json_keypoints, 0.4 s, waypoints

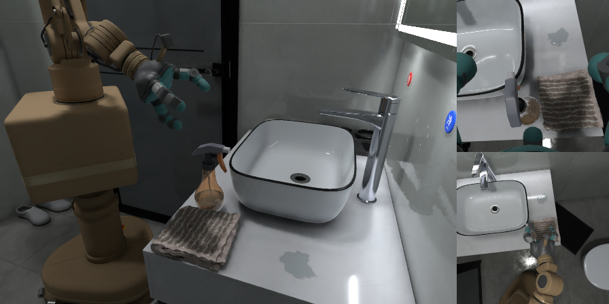R 261 -510 306, 61 -56 -56, -78 -33 -53, 103, tips 0 -62 119, 53 31 120, -53 31 120. Camera 96 -1112 480, 37 83 -43, 91 -41 0
{"arm": {"points": [187.3, -442.9, 373.3, 308.9, -489.4, 338.3, 212.8, -529.7, 273.4], "thumb": [0.0, -62.3, 119.3], "index": [53.3, 30.8, 119.8], "middle": [-53.3, 30.8, 119.8]}}

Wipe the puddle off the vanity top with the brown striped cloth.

{"arm": {"points": [158.1, -536.0, 317.3, 288.6, -562.8, 294.4, 210.0, -576.2, 199.2], "thumb": [0.0, -62.6, 119.2], "index": [54.1, 31.5, 119.6], "middle": [-54.1, 31.5, 119.6]}}
